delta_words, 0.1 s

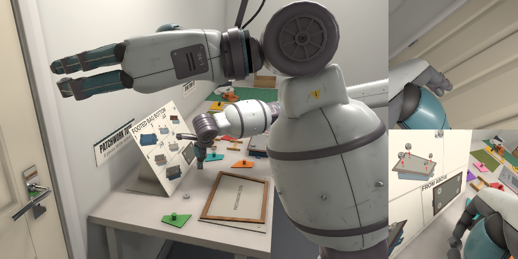R 20 592 1086, 0 100 0, 5 0 100, 9, tips 24 37 133, 26 76 135, 9 55 82. L -121 49 418, -73 9 68, 66 -20 73, 119, tips 21 14 152, 30 -130 154, 6 -130 154. Base. Camera 636, 0 36 93, 100 1 0

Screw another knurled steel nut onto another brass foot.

R right 22 up 10 away 12 ccw 14 close 9t500503499i500497499m500500500 L right 1 up 1 away 1 tipaway 0t500500500i500500500m500500500 B500500500
